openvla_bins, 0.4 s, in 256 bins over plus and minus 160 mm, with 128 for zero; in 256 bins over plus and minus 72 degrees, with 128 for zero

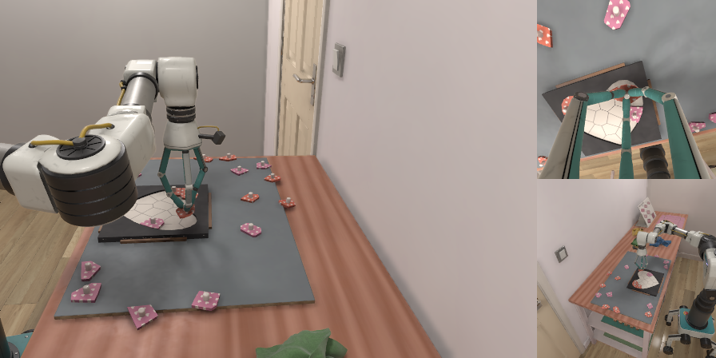R -189 59 971, -3 91 42, -65 30 -70, 7, tips 0 -9 199, 9 5 199, -9 5 199. Base. Camera 535, 4 -91 -42

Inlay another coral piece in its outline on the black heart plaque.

126 139 139 128 116 123 0 128 125 129 132 130 130 125 130 130 128 128 128
